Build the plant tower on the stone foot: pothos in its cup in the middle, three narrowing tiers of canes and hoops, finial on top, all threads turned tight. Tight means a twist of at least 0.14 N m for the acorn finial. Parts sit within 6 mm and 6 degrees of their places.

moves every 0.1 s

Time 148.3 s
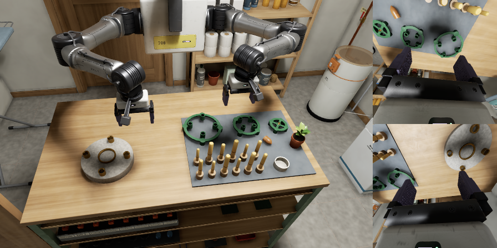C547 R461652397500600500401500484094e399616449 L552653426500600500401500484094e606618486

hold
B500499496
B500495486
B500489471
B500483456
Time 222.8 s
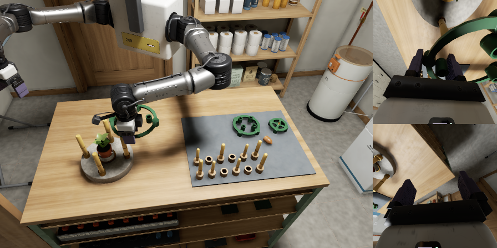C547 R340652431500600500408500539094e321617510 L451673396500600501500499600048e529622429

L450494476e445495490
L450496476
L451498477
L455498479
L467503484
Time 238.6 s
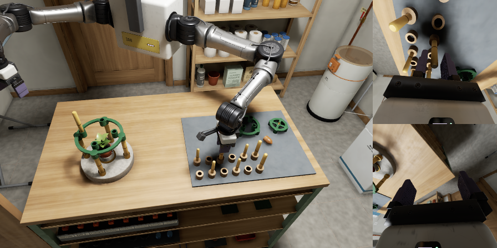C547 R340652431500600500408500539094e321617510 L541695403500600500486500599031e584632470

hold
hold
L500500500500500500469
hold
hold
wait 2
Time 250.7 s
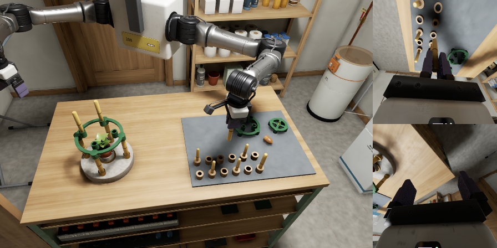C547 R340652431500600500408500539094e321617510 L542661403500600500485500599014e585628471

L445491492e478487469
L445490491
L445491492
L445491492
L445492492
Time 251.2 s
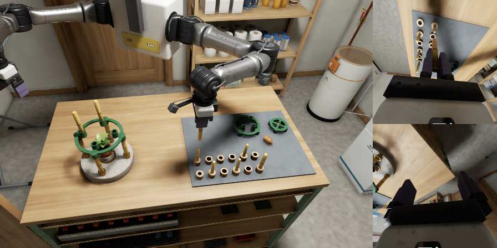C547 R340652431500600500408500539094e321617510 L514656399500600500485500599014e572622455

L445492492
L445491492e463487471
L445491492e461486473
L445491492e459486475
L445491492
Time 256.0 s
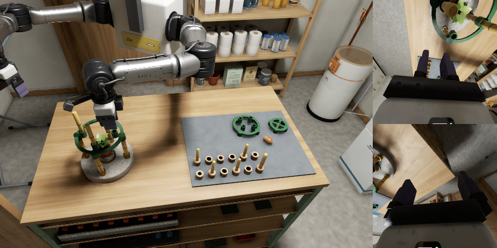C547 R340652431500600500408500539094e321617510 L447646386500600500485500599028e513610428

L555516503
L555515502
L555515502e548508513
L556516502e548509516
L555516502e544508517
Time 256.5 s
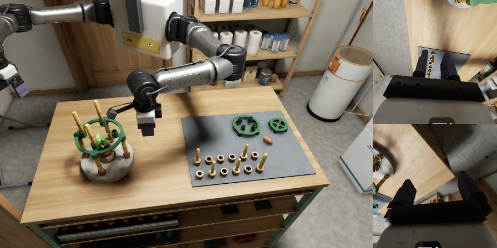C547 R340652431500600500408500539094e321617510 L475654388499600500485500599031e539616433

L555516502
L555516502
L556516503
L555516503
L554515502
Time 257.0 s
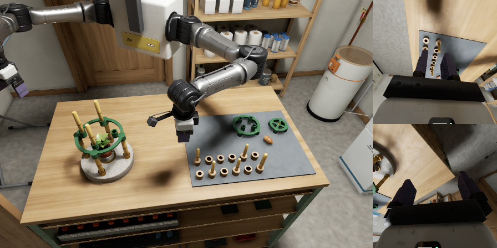C547 R340652431500600500408500539094e321617510 L504662389500600500485500599031e561622444

L554515502
L556516502
L555516502
L555515502
L555516502
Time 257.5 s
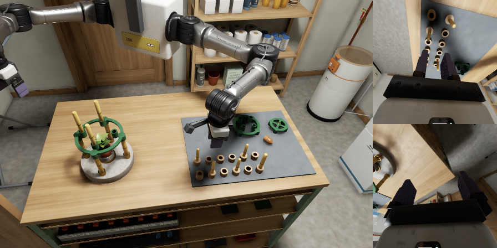C547 R340652431500600500408500539094e321617510 L532670390500600500485500599031e575627457

L555516502
L555516502
L556515502
L555515502
L555516502
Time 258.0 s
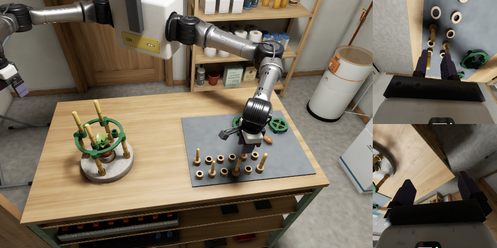C547 R340652431500600500408500539094e321617510 L560678391499600500485500599031e583630468

L554516503
L551515502
L538515502
L523514501
L510509500
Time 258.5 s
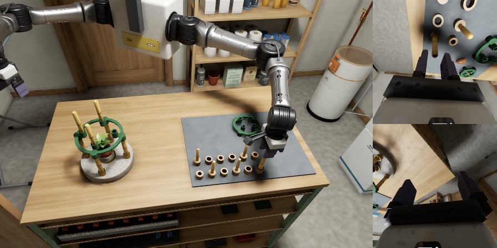C547 R340652431500600500408500539094e321617510 L580686392500600500485500599031e586632473

L503503500
hold
hold
L499511500
L499521501500501500500
L499526502
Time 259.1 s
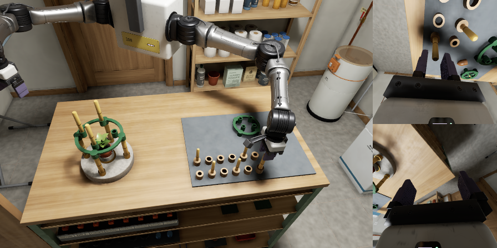C547 R340652431500600500408500539094e321617510 L580691392500600500486500599031e586632472

L500522501
L500513500
L500505500
hold
L500500500500500500469
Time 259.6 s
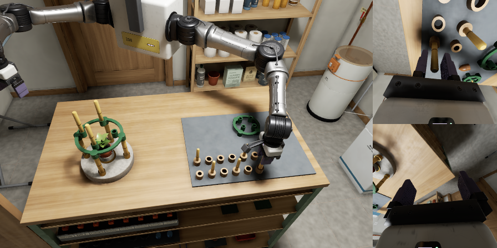C547 R340652431500600500408500539094e321617510 L580697392500600500486500599031e585633472

hold
hold
hold
hold
hold
hold
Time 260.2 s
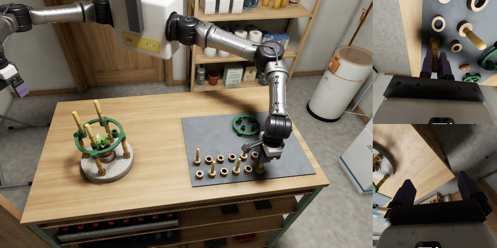C547 R340652431500600500408500539094e321617510 L580697392500600500486500599014e585633472

hold
hold
hold
L500486500
L500471500
L498457500
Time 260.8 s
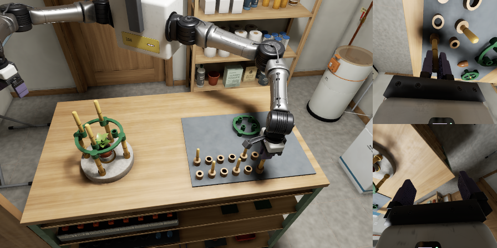C547 R340652431500600500408500539094e321617510 L580689392500600500486500599014e586632473

L492453501
L478454501
L464459502
L454464502
L450470503
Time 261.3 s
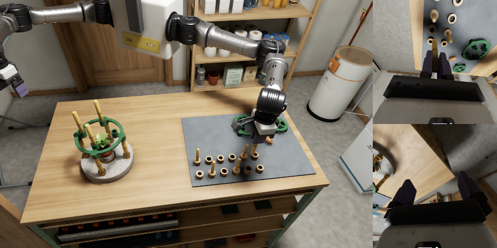C547 R340652431500600500408500539094e321617510 L564667393500600500486500599014e586630472

L446477503
L444483503
L442487503
Re500500500 L442489503500500500500e485493479
L443490504e484492479
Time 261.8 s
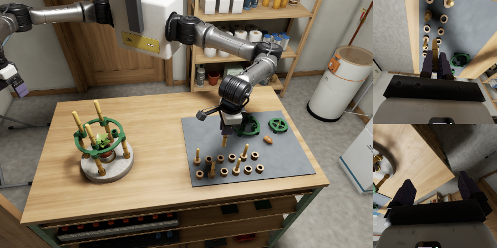C547 R340652431500600500408500539094e321617510 L536659395501600500486500599014e580628463

L443489503e481491477
L442490503
L442490503
L442490504
L442490504
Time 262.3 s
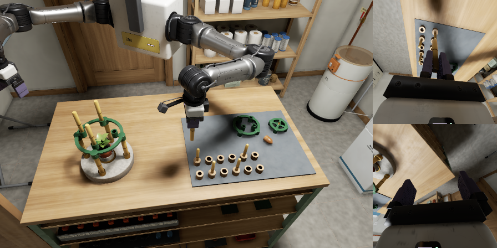C547 R340652431500600500408500539094e321617510 L506654397501600500486500599014e568624450

L442489503
L443490503
L442489503e461490475
L443490503e459488477
L443489503e457488479
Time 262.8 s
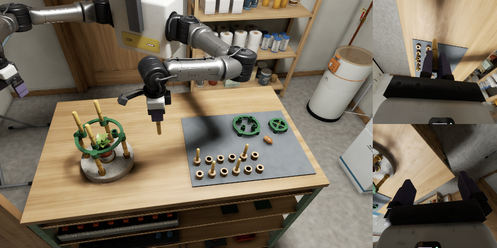C547 R340652431500600500408500539094e321617510 L476649398501600500486500599014e549620437

L443490504e455490481
L442489504e453490483
L442490504e451492485
L444494503e451493488
L447500503e453495491
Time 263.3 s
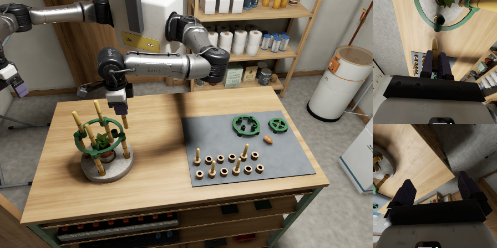C547 R340652431500600500408500539094e321617510 L447644400501600500486500599014e524615429

L460506503
L475511502
L490510500
hold
L500500500
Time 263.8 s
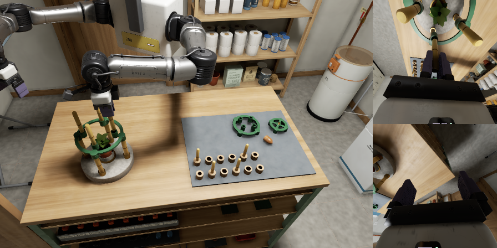C547 R340652431500600500408500539094e321617510 L438648401500600500486500599014e514616427

hold
L500501500
L500507499
L500513498
L500516499
L500515500
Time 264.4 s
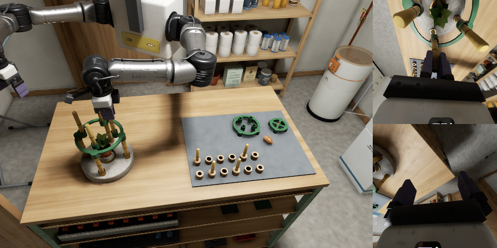C547 R340652431500600500408500539094e321617510 L437652400500600500486500599014e514618427

L500510500
hold
hold
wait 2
L500501500500500500514
hold
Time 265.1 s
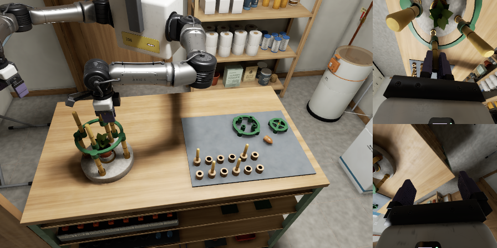C547 R340652431500600500408500539094e321617510 L437654400500600500486500599014e514619426

hold
hold
hold
hold
hold
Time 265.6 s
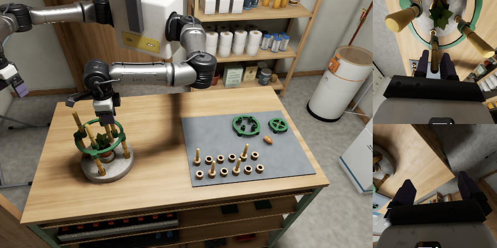C547 R340652431500600500408500539094e321617510 L437654400500600500486500599028e514619426

hold
hold
L500485500
L501472500
L505467501
L512475504500502500500
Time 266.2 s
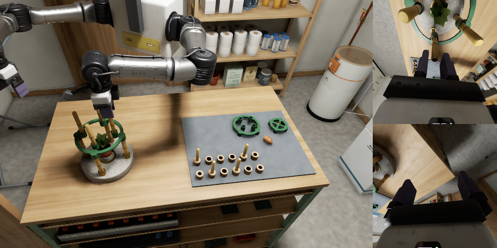C547 R340652431500600500408500539094e321617510 L438646400500600500486500599028e514615427

L527485509500504500500e526492505
L541496513500507500533e542498508
L549510516500508500500
L550520517501509500500
L550526517501509500500
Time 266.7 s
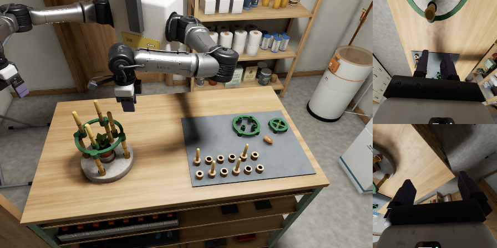C547 R340652431500600500408500539094e321617510 L458646407500600500498500600034e534617431

L551527517501509500500
L552526517500508500500
L551526517500508499500
L550526516500509499500
L550526516501509500500e546509534
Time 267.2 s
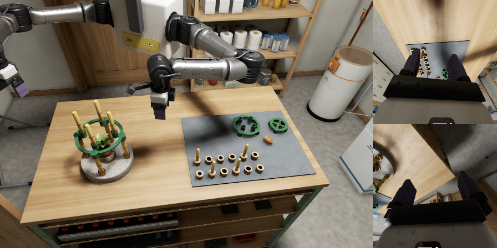C547 R340652431500600500408500539094e321617510 L484659416500600499513501599061e560625443

L551526516501509500500
L551525517500509500500
L551525517500509500500
L551525517500508500500
L551526517500508500500
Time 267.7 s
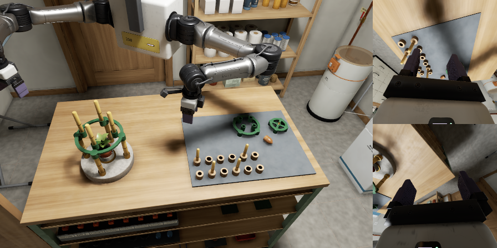C547 R340652431500600500408500539094e321617510 L510672424499600500529500596061e581630465

L550526517500509500500
L550525516500509499500
L550525516500508499500
L551526517500508500500
L551525517500509500500e515499547
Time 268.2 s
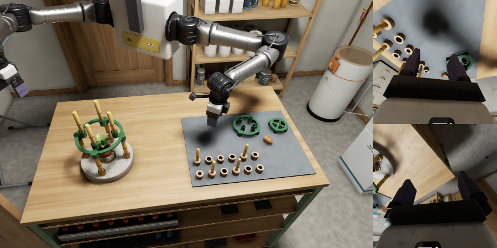C547 R340652431500600500408500539094e321617510 L536686432500600500543500590061e594630490

L551525517500509500500e512500544
L550525516500508500500e508498540
L550525516500508500500e506496537
L548525516500508499500
L537522512500507499500
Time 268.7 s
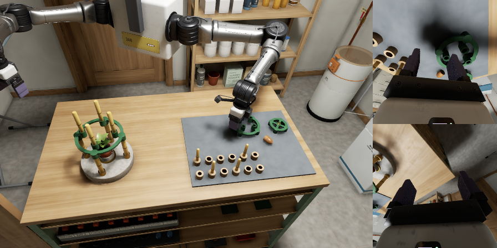C547 R340652431500600500408500539094e321617510 L562699441500600500556500583061e598629510

L522519508500504500500
L510511503
L503504501
hold
hold
hold
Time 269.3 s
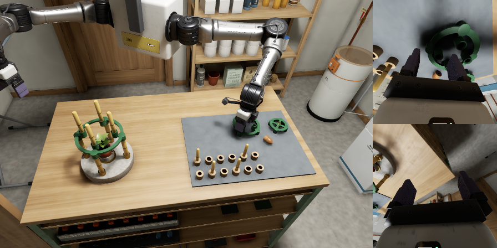C547 R340652431500600500408500539094e321617510 L568704443500600500559500581061e598628513

L500508499
L500515499
L500520499
L500521499
L500519499
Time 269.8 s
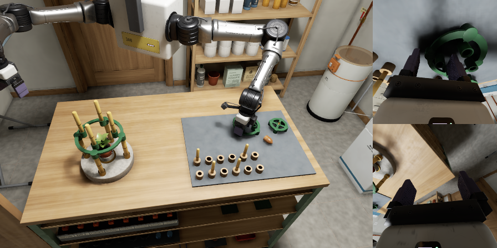C547 R340652431500600500408500539094e321617510 L568711443500600500559500581061e598628509

L500515499e500505494
L500508500
hold
hold
L500500500500501500460
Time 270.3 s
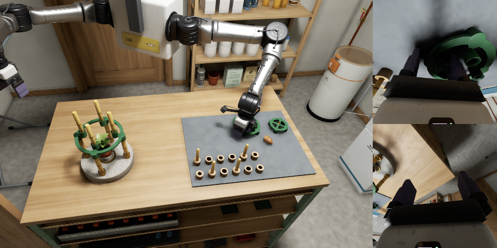C547 R340652431500600500408500539094e321617510 L568715442500600500559500580061e598630508

L500500500500501500460
L500500500500500500460
hold
L500500500500500500460
L500500500500500500460
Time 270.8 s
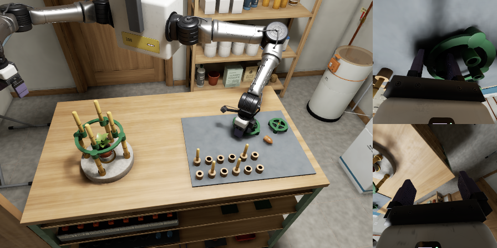C547 R340652431500600500408500539094e321617510 L568715442500600500560500580043e598630508

L500500500500500500490
L500500500500500500490
L500500500500500500490
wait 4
L497487499
L492475497500499500500
L479469491500497500500
L465471486500495500500
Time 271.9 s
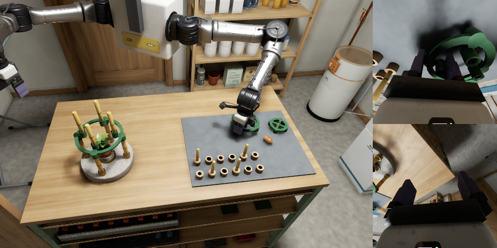C547 R340652431500600500408500539094e321617510 L564707441500600500558500581043e598629508

L454472482500494500500
L451473481500494500500
L451473481500494500500
L452473482500494500500
L452473482501493500500
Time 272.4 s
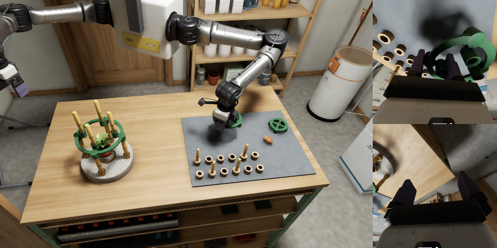C547 R340652431500600500408500539094e321617510 L540693432500600499549500587043e594631491

L451473482501493500500
L452473481500494500500
L452473481500494500500
L452474482500494500500
Re500500500 L451473481500494500500e470494455
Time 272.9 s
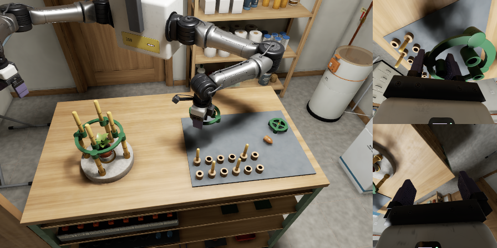C547 R340652431500600500408500539094e321617510 L515679422500600500538500592043e583631468

L452473481500494500500e467490457
L452472481500493500500
L452474482500493500500
L451473482500494501500
L451473482500494501500
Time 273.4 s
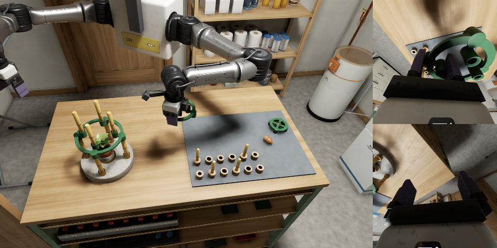C547 R340652431500600500408500539094e321617510 L490665413500600500527500596043e564626447

L452473482500494500500
L452473482500494500500
L452473482499494500500e455482477
L452473482499493500500
L452473482500493500500
